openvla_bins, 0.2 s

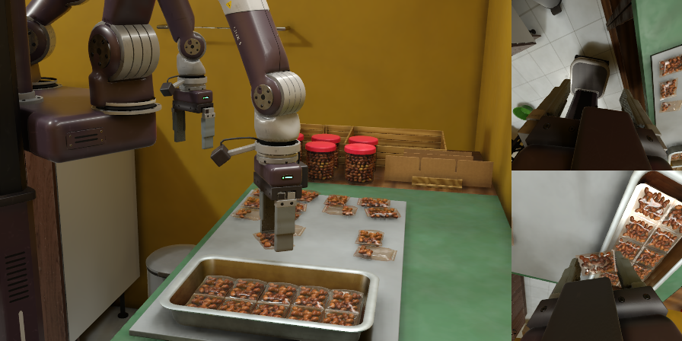R 32 102 1015, -1 96 26, 28 25 -93, 65. L -150 -73 1539, -1 97 26, 70 19 -68, 94. Base. Camera 1248, 1 -97 -26

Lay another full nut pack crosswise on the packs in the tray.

98 140 96 127 166 138 149 128 128 128 128 128 128 255 128 128 128
